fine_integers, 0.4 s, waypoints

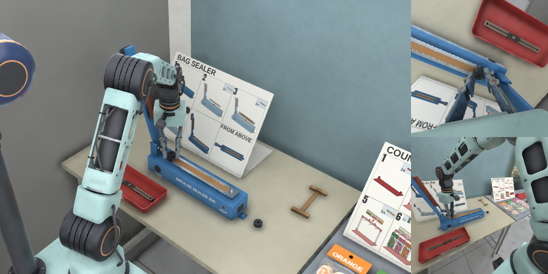R 505 171 98, -1 0 -100, -59 80 0, 25. Base. Camera -425 -657 1143, 63 47 -62, 61 -80 1
50508,17127,9848,9813,-29771,-13,2544,0,0,0

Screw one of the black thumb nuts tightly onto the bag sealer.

50435,17218,9739,-4229,-31095,32,1585,6,4,0
